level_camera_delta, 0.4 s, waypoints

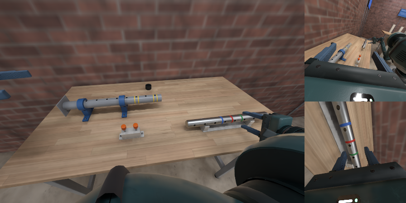R 411 351 284, -12 49 86, -7 -87 49, 54. L -368 138 237, 91 7 41, 41 -1 -91, 110. Base. Camera 432, 0 65 76, 100 0 0

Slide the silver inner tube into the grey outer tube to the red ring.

R493539543500500500493 B500500500
